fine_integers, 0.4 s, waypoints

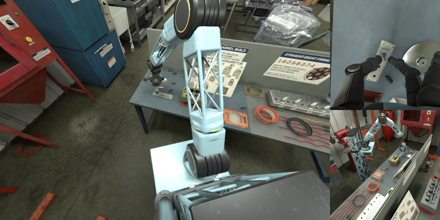R 713 104 880, 8 -1 -100, 98 -16 8, 15, tips 0 -20 176, 30 125 157, 0 18 178, -30 124 157. Base. Camera 10 188 1614, 54 -12 -83, -22 -98 0
71327,10443,87980,23502,19926,831,1457,0,-2010,17597,3034,12485,15686,0,1778,17798,-3034,12449,15666,0,0,0

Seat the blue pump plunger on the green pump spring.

71327,10443,87780,23489,19912,887,800,0,-1560,17597,3034,12424,15707,0,1378,17798,-3034,12455,15659,27,0,1
